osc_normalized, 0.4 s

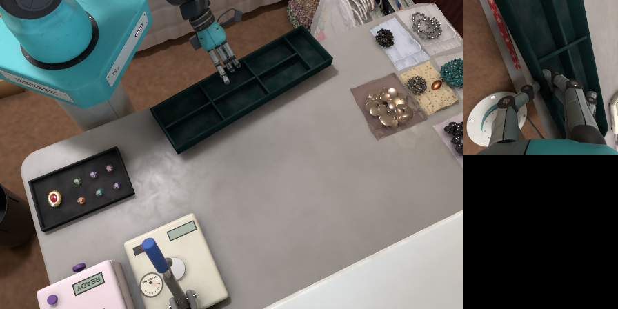R 337 177 30, 62 -24 -75, 40 -72 57, 3, tips 0 -8 120, 19 6 122, 0 10 123, -19 77 116. Camera 538 -351 865, -12 33 -93, 94 35 0

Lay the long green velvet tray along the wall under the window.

[0.081, -0.070, 0.256, 0.014, 0.020, -0.040, 1.00, 0.000, 0.000, 0.000, 0.000, 0.011, 0.010, 0.000, 0.000, 0.000, 0.000, -0.021, 0.014]
